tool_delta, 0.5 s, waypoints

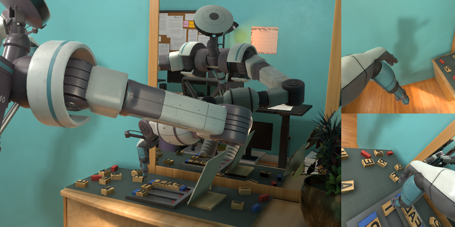R -97 554 1729, 2 100 -1, -16 1 99, 39, tips 21 17 153, 22 99 155, 8 54 92. L -597 164 1882, 0 100 0, -25 0 -97, 119, tips 22 14 152, 30 -130 154, 6 -130 154. Camera 649, 1 17 98, 100 -3 0

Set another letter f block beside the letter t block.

R508548500498501428499t500500500i500500500m500500500 L500500500500500500500
